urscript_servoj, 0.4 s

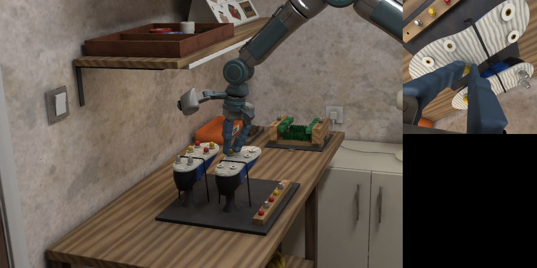R joints 14 49 85 4 37 45, 680 -158 988, 16 0 -99, 87 47 14, 12. Torso joints 303. Camera 476 1542 1557, 16 -94 -29, -99 -15 -5
servoj([0.2521, 0.8478, 1.4916, 0.0621, 0.6458, 0.7856])
rq_move(221)
set_torso([0.303])

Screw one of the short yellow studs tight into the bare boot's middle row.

servoj([0.2455, 0.8536, 1.4995, 0.0098, 0.6151, 1.4260])
rq_move(232)
